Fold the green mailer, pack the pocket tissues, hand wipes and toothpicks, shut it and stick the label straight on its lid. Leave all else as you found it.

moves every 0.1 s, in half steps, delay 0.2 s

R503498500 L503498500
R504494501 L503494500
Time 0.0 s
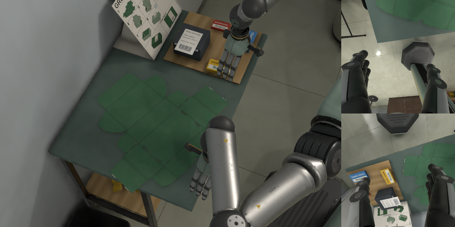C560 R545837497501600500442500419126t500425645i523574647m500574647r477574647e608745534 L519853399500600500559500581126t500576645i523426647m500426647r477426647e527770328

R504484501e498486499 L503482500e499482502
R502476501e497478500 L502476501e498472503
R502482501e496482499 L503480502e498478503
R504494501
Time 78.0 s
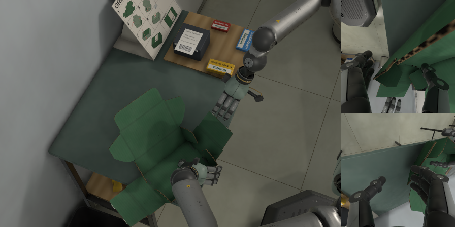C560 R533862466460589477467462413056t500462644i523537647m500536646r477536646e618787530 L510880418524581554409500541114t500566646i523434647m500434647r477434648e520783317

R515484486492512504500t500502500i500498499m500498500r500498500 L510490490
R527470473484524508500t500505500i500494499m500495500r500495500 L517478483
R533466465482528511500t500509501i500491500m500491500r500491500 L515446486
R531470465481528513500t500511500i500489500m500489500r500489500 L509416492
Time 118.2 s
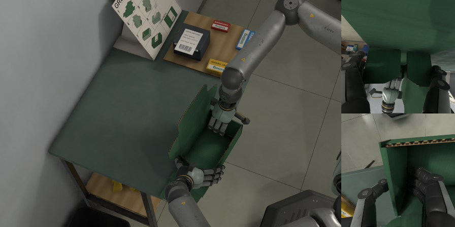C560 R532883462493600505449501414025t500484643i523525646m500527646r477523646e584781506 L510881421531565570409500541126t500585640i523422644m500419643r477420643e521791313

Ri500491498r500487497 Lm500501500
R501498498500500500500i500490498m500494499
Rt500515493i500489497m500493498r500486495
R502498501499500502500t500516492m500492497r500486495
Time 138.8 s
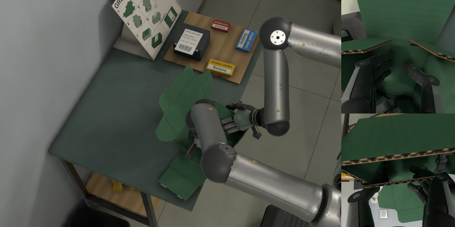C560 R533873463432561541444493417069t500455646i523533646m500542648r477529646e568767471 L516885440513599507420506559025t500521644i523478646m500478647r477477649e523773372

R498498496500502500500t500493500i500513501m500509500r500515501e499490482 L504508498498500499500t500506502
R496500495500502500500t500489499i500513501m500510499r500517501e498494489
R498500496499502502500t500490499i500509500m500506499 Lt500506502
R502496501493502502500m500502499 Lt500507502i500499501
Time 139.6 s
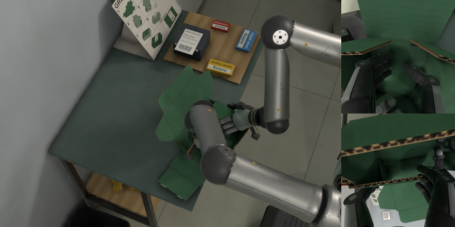C560 R532872462432563537442485420092t500443645i523549647m500552647r477549647e568763469 L516885440513599508420506559026t500522644i523479646m500478647r477478647e523773371

R508488509465498514500t500504501e594520666
R505490506478498509500t500503501e572514611 Li500497501
R503492500t500503500e536504546 Lt500509503
Rt500503500e511502513
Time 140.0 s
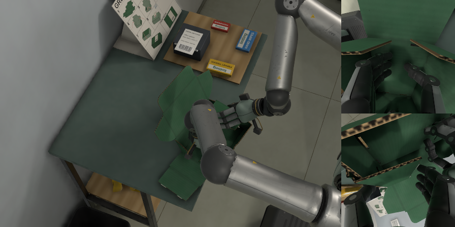C560 R533870465426564521445461426087t500446645i523550647m500551647r477549647e581765498 L516885440513599507420507559026t500522644i523479646m500478647r477478647e523773371

Li500497501
Rt500504500 L501508498t500509503
hold
R504496501498500499500t500502500i500497500m500498499r500499499 Lt500510503
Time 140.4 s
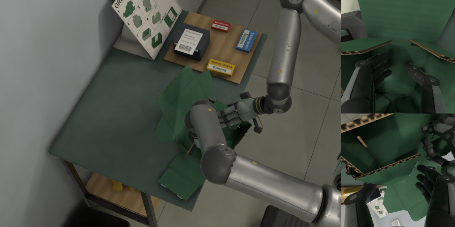C560 R533869464425563520446459426087t500446645i523550647m500551647r477549647e586766504 L516885440513599507420506559027t500522645i523478647m500478647r477478647e523773371

R513484509494498498500i500494500m500495499r500495499e547488544
R520470517491496496500t500501500i500491500m500492500r500492500e581488572 Lt500511502
R520462520492494491500i500489500m500490500r500490500e591490572
R516462512492492487500i500495500m500489500r500494500e580492557 Lt500511502
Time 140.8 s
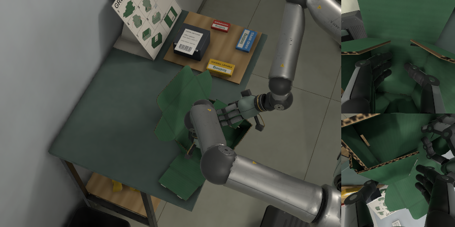C560 R535867466426565517446458427083t500447645i523546647m500547646r477547646e590765508 L516885440514599508420506559026t500522645i523478647m500478647r477478647e523773371

R508460503494492481500i500495500m500495500r500495500e556484532 Lt500511502
R501456498498492476500i500496500m500495500r500495500e535476513 L502498497501500498500t500513502i500496500m500498500r500498499
R500454497500492473500t500509500m500498500r500497500e522476504 L504468491506500502500t500517502i500492500m500495500r500494500
R496460495500492470500t500504500i500499500m500500501r500499500e510480497 L502436487512500504500t500519501i500490500m500491500r500491500
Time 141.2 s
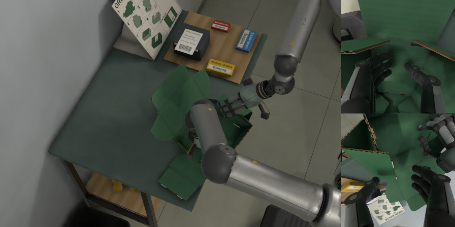C560 R538859468433574510446461426073t500447645i523538647m500538646r477539646e606762520 L516885440513599507420507559028t500524645i523477647m500478647r477478647e523773371

R487478481499494467500t500506500i500499500m500499500r500498500 L503418482513498502500t500508499i500491500m500489500r500489500
R477496468498496466500t500506500i500499500 L504418481511496498500i500491500m500488500r500488500
R468502462499496464500t500509500 L498418479511496496500t500503499i500490500m500488500r500488500
R469504465499494464500t500506500m500499500 L495430474512494491500t500506499i500489500m500488500r500488500
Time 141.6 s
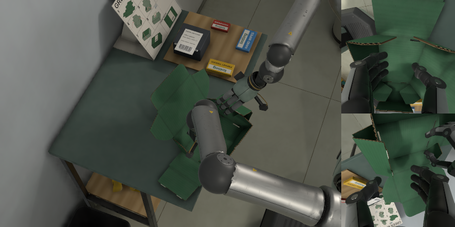C560 R536853466451587506443473422066t500453645i523536647m500536647r477536646e607757519 L517871438511598515419500559055t500541646i523467647m500469647r477469647e521766361

R469504465497494463500t500505500 L491456458517492487500t500509500i500488500m500488500r500488500
R474502468497496468500t500502500 L486480445522490484500t500511500i500488500m500488500r500488500
R485500479499498482500t500511499i500494499m500494499r500494499 L482490437526488482500t500512500i500488500m500488500r500488500
Rt500502500i500499500m500499500r500500501 L486490445523490485500t500513500i500488500m500488500r500488500
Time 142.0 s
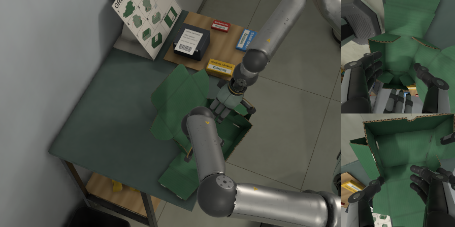C560 R530854458476597504441488420058t500460645i523535647m500535647r477535647e594754507 L515859431516595526416500554074t500546645i523455647m500455647r477455647e520761345

Rt500502500i500501500m500501500r500502500 L494494471513496492500t500513499i500488499m500488499r500488499
Rr500503500 Lt500513499i500488499m500488499r500488499
R504500505 Lt500513499i500489499m500488499r500488499
Lt500513500i500491500m500492501r500489500
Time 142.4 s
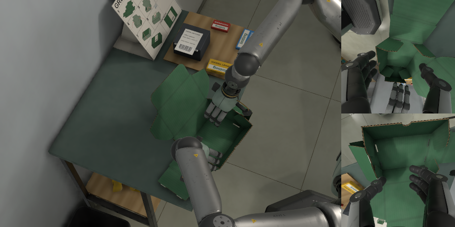C560 R529854456481598504441491420053t500464645i523534646m500534646r477534647e590754503 L512857421523589540413500549102t500560645i523440647m500440647r477440647e520766325

Lt500512499i500490499m500489499r500490499
L502498497t500512497i500488497m500489497r500489497
R502498497 L505498496t500512495i500488495m500488495r500489495
L505498496t500512493i500488493m500488493r500488493
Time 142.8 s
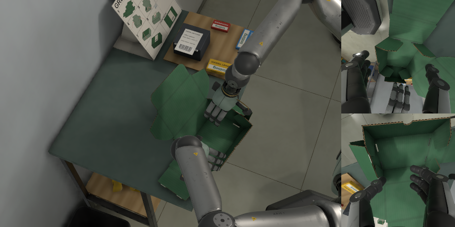C560 R529854457480598503440491420054t500464645i523535646m500535646r477535646e590754504 L512858422523589539413500550126t500575645i523427646m500427646r477426646e520766325

Lt500513491i500488492m500488492r500488492
R503500500 Lt500513490i500488491m500488491r500488491
Lt500513489i500487491m500487491r500487491
Lt500513488i500487491m500486491r500487491
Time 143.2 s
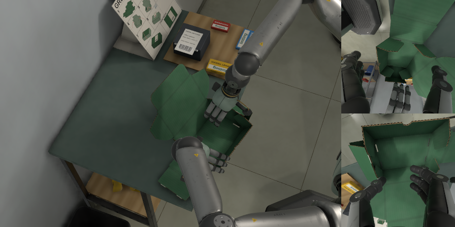C560 R529854456480598503440491420054t500464645i523535646m500535646r477535646e590754503 L512858421523589540413500549126t500587638i523413639m500413639r477413638e520766324

Li500490494m500490494
hold
R500502500 L500500497503498500500
R488528496500500493500e472514477 L493514482513494492500t500502499r500497498e502520467
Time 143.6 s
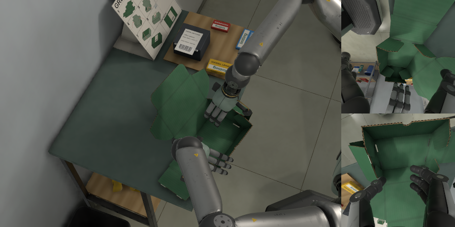C560 R529854456480598503440491420054t500464645i523535646m500535646r477535646e590754503 L512858421523589539413500550126t500600626i523399629m500398629r477401631e520766324

R477556491500500483500e451530462 L483528465524492488500
R477572491501500486500e450544463 L477534453531490485500
R485580497502500491500 L477536453532488484500
R496580505 L487540468528488486500
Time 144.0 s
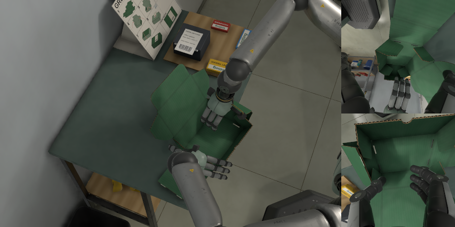C560 R526863455488599503440496420054t500464645i523535646m500535646r477535646e585757499 L509861417526582551411500546126t500603625i523397629m500397629r477398629e521770317

R501580508 L496546482526488489500
R504568508 L504556495522488491500
R504552505 L508560503519488494500
R502538501e492522494 L519552519512492497500
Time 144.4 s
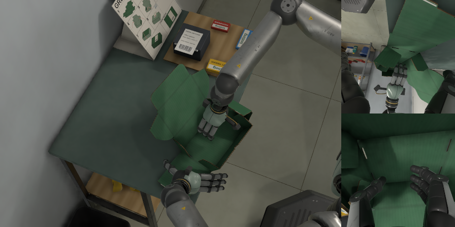C560 R524880456491599504440498420054t500464645i523535646m500535646r477535646e579768496 L506871411528567568407500538126t500603625i523397629m500397629r477398628e524783304

R503528500 L528536536
R503520502500500500500i500501501 L523520549502502501500
R505520504 L506512552500504500500
Rt500501501i500502502 L478508551500508500500
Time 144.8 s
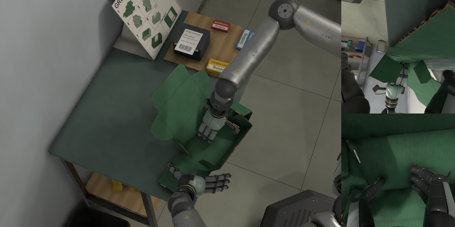C560 R524886455490599504440497420055t500463644i523533645m500535646r477535646e577773495 L510881416527561574406500534126t500603625i523397629m500397629r477398629e524793304

Ri500502502 L460502545500514500500
L462500539500520500500
Ri500503502 L475502534500526500500
Ri500503503 L495500531497530500500
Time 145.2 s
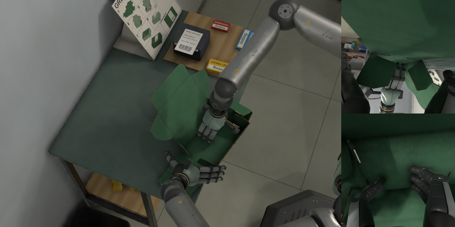C560 R524886456491600504440497420055t500463644i523534645m500535646r477535646e577773495 L505882426533561572409500542126t500603625i523397629m500397629r477397628e520796316

Rt500501501i500504503 L509496529496530502500t500498502i500502502m500502502
L515494521496518502500t500495505i500506504m500506504
Ri500505503 L514494511496504502500t500495505
L515494506t500495505i500504502m500504502
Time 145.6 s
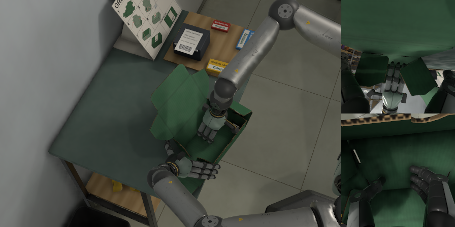C560 R524886456491600503440497420055t500463645i523533646m500535646r477535646e577773495 L505882432547562562420500560126t500602625i523398629m500398629r477397628e517795333

Rt500502501i500506503 L515494503496494502500t500493506i500504502m500504502
L513496502t500491507i500507504m500507504
Rt500502501i500507503 L512496501499494502500t500489508i500510506m500510506
L512496501500494500500t500499500i500511507m500511507
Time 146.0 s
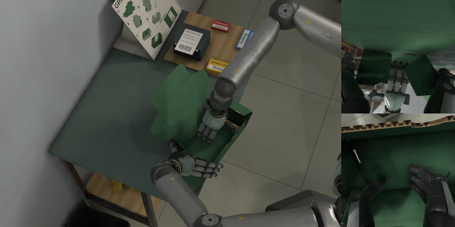C560 R524886456491600503440497420055t500463645i523533646m500535646r477535646e577773495 L507881432546564562420500560126t500596631i523405633m500405633r477397628e517793333

L511498498498494499500t500495503i500499499m500499499r500503502
Ri500507502 L512498497498494499500t500486507i500501500m500502500r500507505
L510496497500494500500t500475512i500506502m500507503r500511508e502492487
Ri500508502 L507498498t500473512i500510505m500512506r500511509e500496493
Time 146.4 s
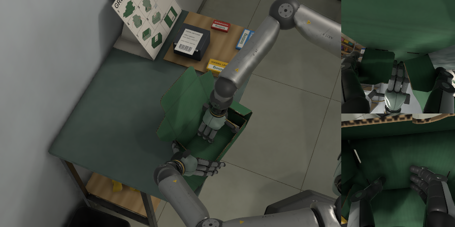C560 R524885456491600503440497420054t500463645i523534647m500535646r477535646e577773496 L509881432544564563418500557126t500592634i523412638m500411637r477399629e517793330

Lt500477509i500511505m500515507r500512508e499498502
Ri500508502 Lt500482506i500509504m500514506r500512506
Lt500483505i500508503m500512505r500511505
Ri500509502 Lt500478507i500513506m500515507r500515506
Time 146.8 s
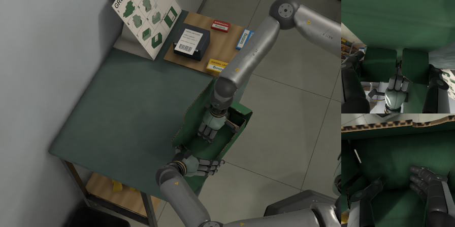C560 R524885456491600503440497420054t500464645i523534647m500535646r477535646e577773496 L509880431542564564417499555126t500573644i523422642m500421642r477411638e517791328

L509504502498500499500t500486506i500510506m500510506r500509504
R504514501t500499500i500511501m500502500r500502500 L509504502t500493504i500507505m500506505r500503502
R505486496t500494500i500516501m500505500r500505500 Lt500496503i500504503m500504503r500498500
R504454491t500489500i500521500m500508500r500508500 Lt500497502i500502501m500502502r500496499
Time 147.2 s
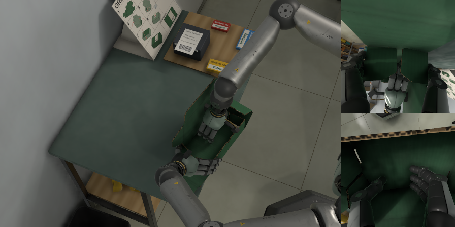C560 R524885456491600503440497420054t500464645i523534647m500535646r477535646e577773496 L509880431542564564417500555126t500573645i523426645m500424644r477421642e517791328

R504420491504500505500t500487499i500513499m500511500r500511500 Lt500498501i500501500m500502501
R512404494504500508500i500502499m500509500r500509500e521438505 Lt500498501i500499500m500502501
R515398493503502510500i500497499e526432505 Li500498499
R516406499502502511500t500497500i500496500 Lt500498500m500502500r500500499
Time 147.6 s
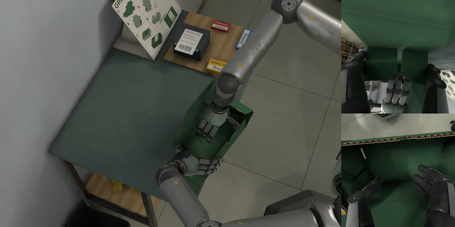C560 R524874454489599504440497420072t500454645i523553647m500544647r477544646e579768496 L509880432543564564417500555126t500576645i523425646m500421644r477417641e517791328

R520438517497504520500 Lt500498501
R522464531490506530500
R527476537487508535500i500499500 Lt500499501i500499500m500500501
R532480538487508535500
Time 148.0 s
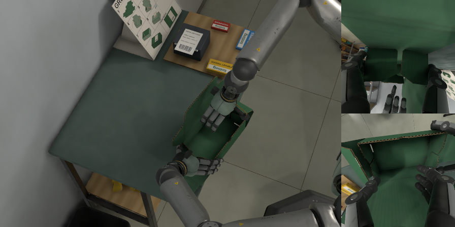C560 R528857456476597504439488422080t500450645i523549647m500548646r477548646e588756502 L510880431543564564417500555126t500577644i523424645m500422644r477417640e517791328

R535490541488508533500 Lm500501501
R537504547487508535500
R542520551485506534500e619570575 Lm500503501r500499500
R545532553485506534500e639582568
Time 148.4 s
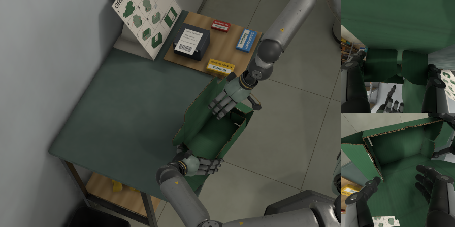C560 R533854465452587497441465428080t500450645i523548647m500548646r477548646e607759520 L510880431543564564417500555126t500577644i523422645m500420644r477416640e517791328

R544540552485508534500e651606554
R538536546487508531500e644606534 Lm500501501
R521518528494504518500
R508506509 Lm500502501
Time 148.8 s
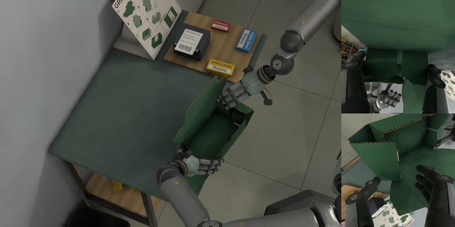C560 R541861476432573491448443436080t500450645i523548647m500548646r477548646e636777534 L510880432543564564417500555126t500577644i523423645m500421644r477415640e517791328

hold
hold
Lm500501500
Ri500501500m500501500r500501500 Lt500499500
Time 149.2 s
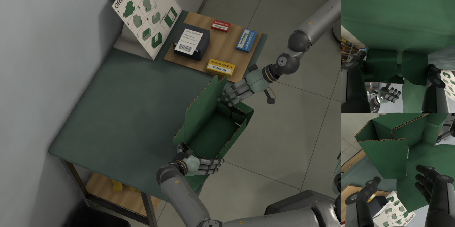C560 R543862478428569491450439438080t500450645i523548647m500548646r477548646e647785536 L510881432543564564417500555126t500577644i523423645m500421644r477415640e517791328

R506508499494500508500t500497500i500503500m500503500r500503500
R507520500488502516500 Lt500501500m500500501
R512528504485502521500e552550496 Lt500501500i500499500m500499500r500499500
R512528507482502524500e546546494 Lt500501499i500498499r500499499
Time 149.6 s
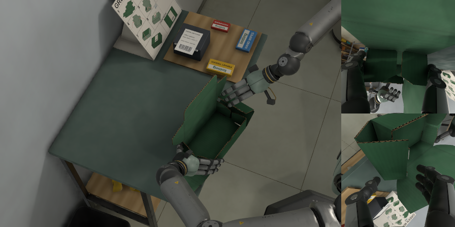C560 R543863478425566489453436440083t500449645i523549647m500549646r477549646e649786536 L510881432543564564417500555126t500577644i523423645m500421644r477415640e517791328

R510520507489502519500m500501500r500501500 Lm500499499r500498499
Lt500502499i500497498m500498498r500498498
R501500498 Lt500504497i500496497m500496497r500495496
Lt500504498m500496497
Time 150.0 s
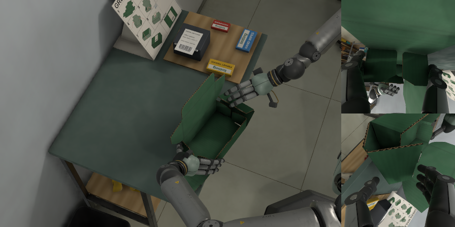C560 R545868480417554484461424447086t500447645i523551647m500551646r477551646e658794535 L510881432543564564417500555126t500579643i523421644m500419643r477413639e517791328

Lt500503498m500498499r500496497
Lr500498498
hold
hold
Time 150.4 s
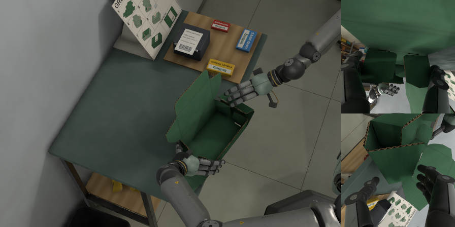C560 R545868480417553484461424447086t500447645i523551647m500551646r477551646e658794535 L510881432543564564417500555126t500584640i523418642m500415641r477408635e517791328

Lr500501500
R501500496496500502500t500503500i500498500m500498500r500497500
R498508493488502509500i500499500r500498500 Lt500499500
R496514489481504516500t500509500i500496500m500495500r500495500 Lt500498501r500499500
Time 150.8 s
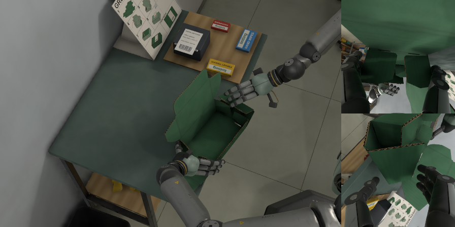C560 R545868479417553484462424448086t500447645i523551647m500551646r477551646e658794535 L510881432543564564417500555126t500584640i523417642m500415641r477409635e517791328

R494508488481506519500t500503500i500497500m500497500r500497500
R496494489488506516500t500503500i500495500m500495500r500495500
R493490485500508507500i500495500m500495500r500495500 Lt500498502
R488492479512508497500t500502500i500495500m500495500r500495500 Lr500501501
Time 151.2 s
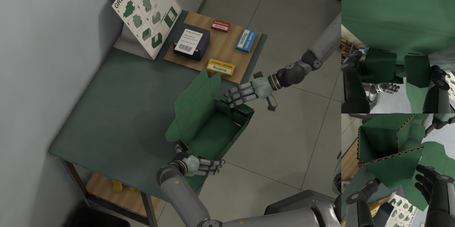C560 R543869478411542481468415459077t500453645i523548647m500547646r477547646e656798535 L510881432543564564417500555126t500584640i523417642m500415641r477408635e517791328

R485496474523508489500t500497500i500495500m500495500r500495500 Lt500497502
R483498475527508487500i500495500m500495500r500495500 Lr500502501
R485500474531506485500i500495500m500495500r500495500 Lt500496501m500501500
R485504477531506485500t500499500i500495500m500495500r500495500 Lr500502501
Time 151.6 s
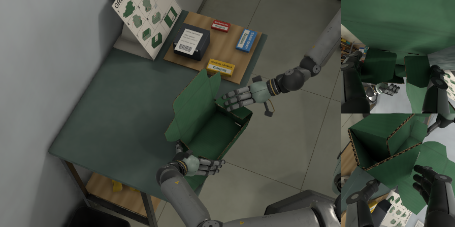C560 R540868474412546490463420452072t500452645i523542647m500541646r477541646e650800535 L510881432543564564417500555126t500584641i523417642m500415641r477408635e517791328

R488504479529506484500i500495500m500495500r500496500 Lt500497501r500502501
R493504485526504485500t500510500m500497500r500497500
R496500492516502492500t500523498i500492499m500492499r500492499 Lt500499500i500501500r500500501
Rt500534495i500486498m500487498r500487498 Lt500497501i500503501m500503501r500501501
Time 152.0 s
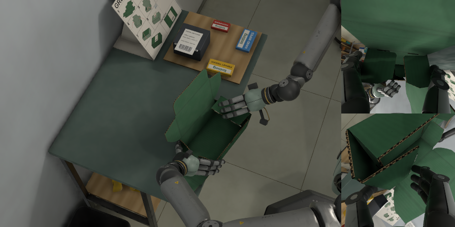C560 R538870470418556505453437438069t500449645i523537647m500536646r477536646e636802534 L510881432543564564417500555126t500582641i523417642m500416641r477409635e517791328

Rt500530494m500488498r500487498 Lt500495503i500504502m500504502r500503502
Rt500524493i500484497m500485497r500485497 Lt500493503i500504502m500504502r500505503
Rt500512497i500488498m500489499r500489499 Lt500490504i500505502m500505502r500506503
Rt500503500i500492499m500493500r500494500 Lt500492503i500503501
